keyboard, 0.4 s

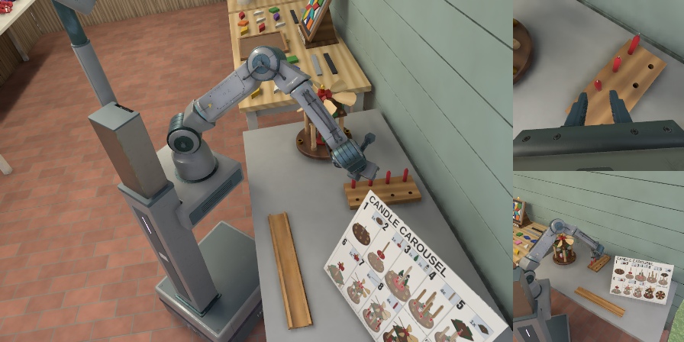R 244 923 931, 38 82 42, 74 0 -67, 34. Base. Camera 1027, -10 67 73, 99 14 0

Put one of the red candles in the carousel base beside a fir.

> d17 f37 w19
